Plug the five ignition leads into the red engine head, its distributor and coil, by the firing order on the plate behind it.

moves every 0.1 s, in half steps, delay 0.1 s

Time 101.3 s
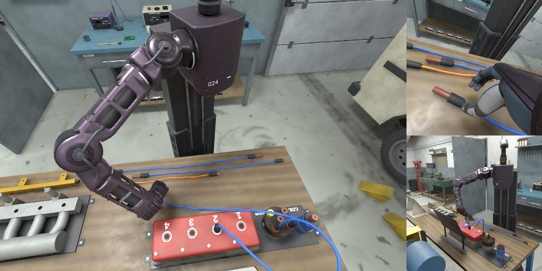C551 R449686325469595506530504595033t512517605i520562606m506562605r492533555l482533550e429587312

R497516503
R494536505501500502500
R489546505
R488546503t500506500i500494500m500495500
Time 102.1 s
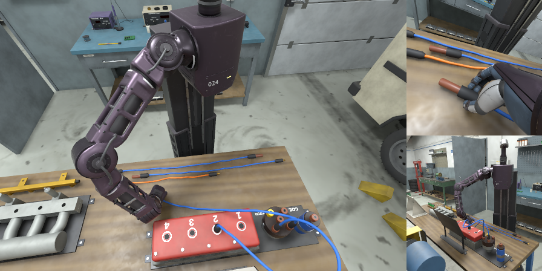C551 R445698326468595506530503595021t512522605i520555606m506557604r492533555l482533550e434595313

Ri500497500
Ri499499500m500496501
Ri499500499
Rm499497501
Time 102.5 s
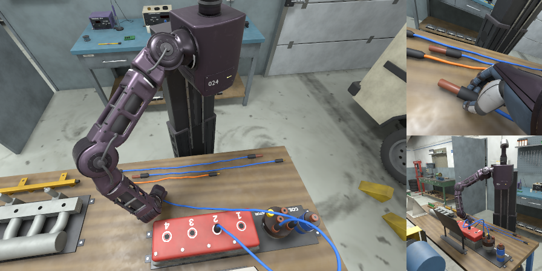C551 R445698326469595506530503595020t512520605i520553606m506553604r492533555l482533550e434596313

hold
Rt501510498i500495499m499498500
Rt502517495i499491498m500495498r500500498l500500498
Rt502522493i499489497m500493497
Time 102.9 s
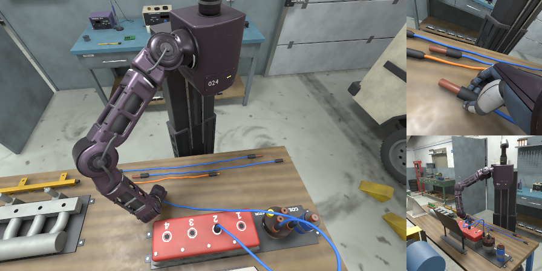C551 R445698326469595506530503595018t512522605i520552605m505552605r492533555l482533550e434596313

Rt502520494m499492497r500500497l501500498
Ri498489496m499492497l501500498
Rt502517494r500500498
Rr500500498l500500498
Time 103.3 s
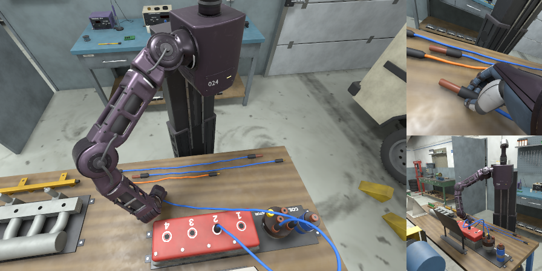C551 R445698326468595506530504595013t512525604i520550605m505551604r492533553l483533548e434596313

R504486498498502501500
R506462495494502501500t501516495r500500498l500500498
R510438493486504502500t501513496i499491497m500495498r500500498
R513422494473508503500t501510497i499493498m500496499r500500498l500501498e449426508
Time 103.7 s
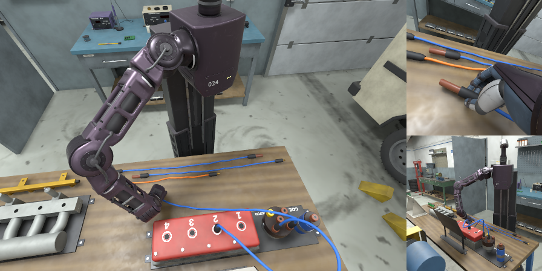C551 R446693325468595504530507595012t512526604i520550605m505550604r492533550l482533545e432593313

R517422494466512502500t501512496i499492497r499501498e447426515
R522430495462514499500t502515496i498491497m500494498
R524440494462514497500t502517495i498490496m499493497l500501499
R523446492462512497500r500501499
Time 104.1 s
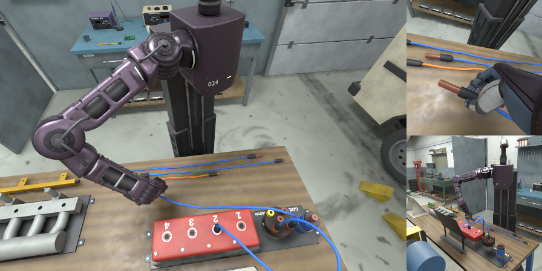C551 R449679323467593483538529588012t512525604i520549605m506551604r492534548l482534544e422579316

R522452490461510496500t502518494i498489496m499492497
R522454490460510494500r500501499
R523460492462510493500
R522464490464508492500
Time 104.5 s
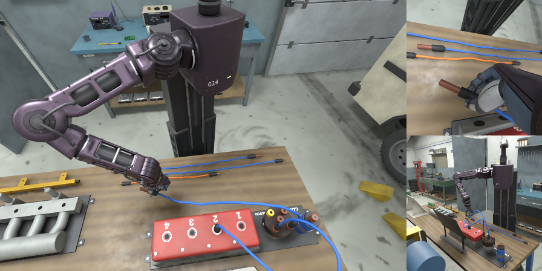C551 R453669320468587461546550574011t512525604i519549605m505550604r492535547l482535543e414572323

R523466488462508489500
R524466485461506487500
R525470487462506484500
R522472486464506483500t502512496i499492497m500496498r500501500l500501500
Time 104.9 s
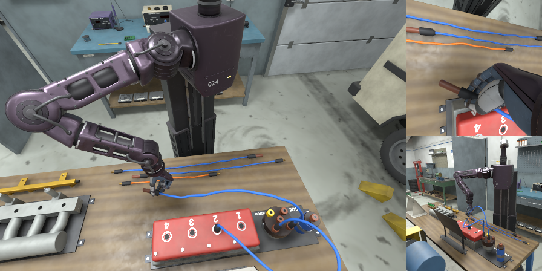C551 R457662317472578444553562559011t512525604i519549605m505550604r492535547l482535543e411569327

R521476484465506481500
R520478482465506481500
R520480482468506477500
R520482480469504475500
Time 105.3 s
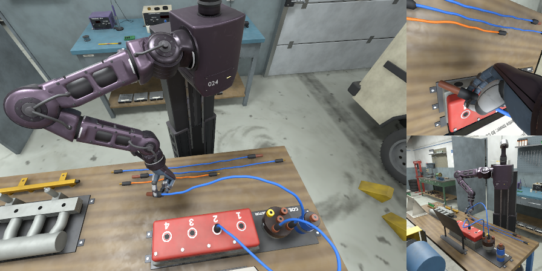C551 R462656313479563425565566537012t512525604i520549605m505550604r492536547l482536543e409568329

R519484478470504472500
R519488478474506470500
R518490477475508469500
R515490476479508468500
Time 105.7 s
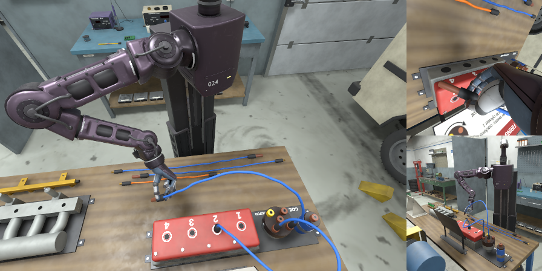C551 R465653309486552416577559524012t512525604i520549605m505550604r492536547l482536543e409568330

R515492474480508465500
R514496472482510464500
R513498470486510465500
R512498468488512464500
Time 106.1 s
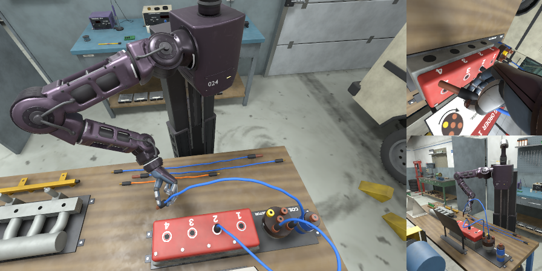C551 R468651303492542409592539510012t512524604i520549605m505550604r492536547l482536543e410570328

R509500467490514463500
R508502464492514462500
R506504460495514465500
R504506455499514468500
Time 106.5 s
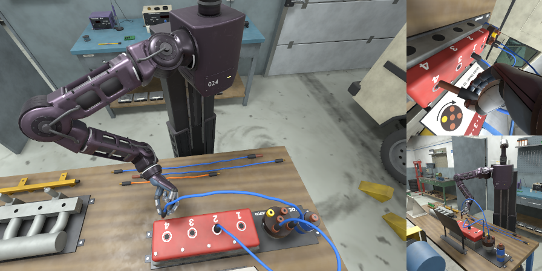C551 R469651297494538408599517501012t512524604i520549605m505550604r492536547l482536543e412574325

R502508451500512476500
R499508450
R500506461
R500502480500502500500
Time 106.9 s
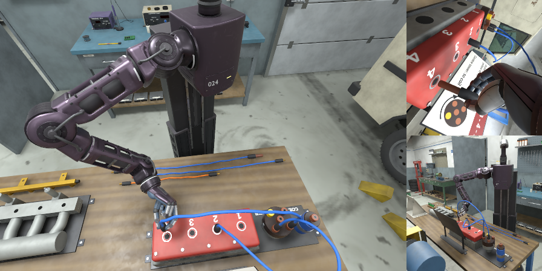C551 R469653287494538408600500493012t512524604i520549605m505550604r492536547l482536543e415577323

hold
hold
R502500504
hold
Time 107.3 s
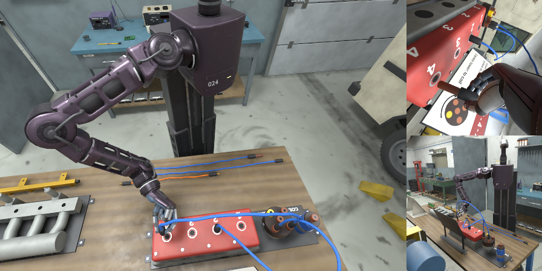C551 R469653284493538408600500492015t511523604i520549605m505551604r492536547l482536543e415577323

hold
hold
Rt503517496m500495498
R503500501499500498500
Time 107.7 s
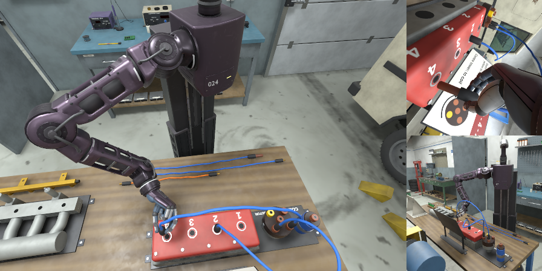C551 R469654284493538408600500492016t511522604i520550605m505551604r492536547l482536543e415577323

R504506498497500493500
R507514497494498487500
R507516497494498487500
R504514500496500491500
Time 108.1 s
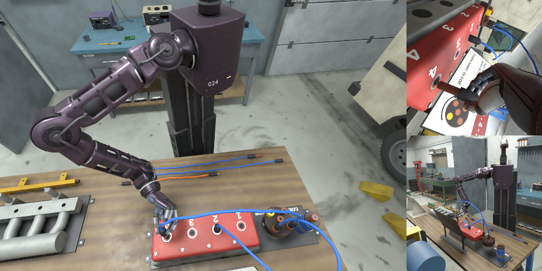C551 R470655284496536407600494493016t511522605i520550605m505551605r492536547l482536543e416579322

R503512501
R501514502
hold
hold
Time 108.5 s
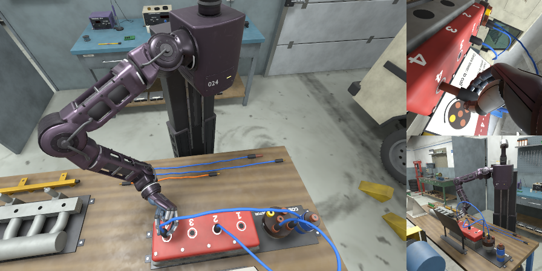C551 R470658284497535406599491493016t511522605i520550605m505551605r492536547l482536543e419583320

hold
R503506501t505521494i498489496m500493497
R501514502t506533486i497483492m499487494r500500501l500499501
R501522502t508541479i496478489m499483491l500499500
R500524500
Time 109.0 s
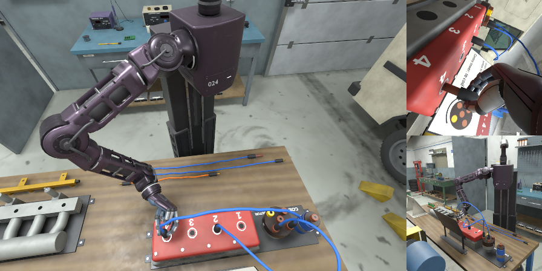C551 R470659284496535407599491493016t511522605i520550605m505551605r492536547l482536543e419584320

R498526501t509542477i496476488m500481490r500500499e506520504
R496528500t510546471i495474486m502478487e505522506
R496530502t512549466i495472484m501476485e506520504
R496536500t513549464i496470482m499475484l500501500e510526502
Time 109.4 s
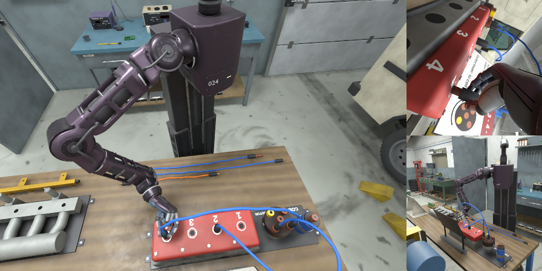C551 R469664283497534406599490493014t509524604i519550605m504551605r492536547l481535543e421588320

R497536497t511549464i495472484
R495532498
R496526500
hold
